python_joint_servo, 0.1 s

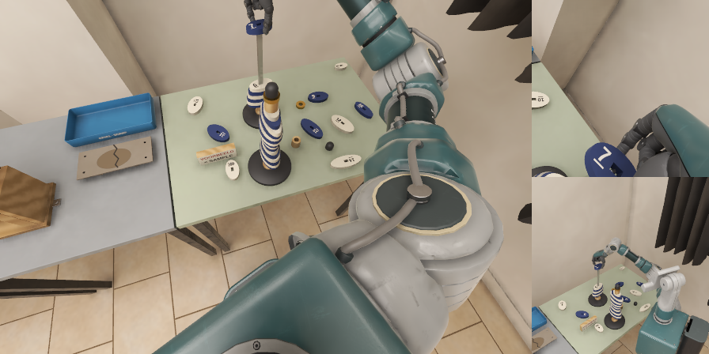R joints 61 58 -33 87 64 -83 10, 616 -369 333, 1 1 -100, 100 8 1, 24, tips 16 19 124, 15 72 125, 7 45 63, -10 43 56, -22 42 51. Torso joints 712. Base. Head -34 63. Camera 105 -41 653, 37 -25 -89, -57 -82 0
arm.servo_j([1.065, 1.014, -0.572, 1.515, 1.115, -1.445, 0.177])
arm.gripper.move(0.024)
arm.move_thumb(0.016, 0.019, 0.124)
arm.move_index(0.015, 0.072, 0.125)
arm.move_middle(0.007, 0.045, 0.063)
arm.move_ring(-0.010, 0.043, 0.056)
arm.move_little(-0.022, 0.042, 0.051)
torso.move(0.712)
base.move(0.000, 0.000, 0.000)
head.move(-0.601, 1.101)

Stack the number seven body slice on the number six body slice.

arm.servo_j([1.051, 1.016, -0.572, 1.517, 1.114, -1.433, 0.176])
arm.gripper.move(0.009)
arm.move_thumb(0.017, 0.039, 0.120)
arm.move_index(0.018, 0.052, 0.120)
arm.move_middle(0.007, 0.044, 0.062)
arm.move_ring(-0.011, 0.042, 0.057)
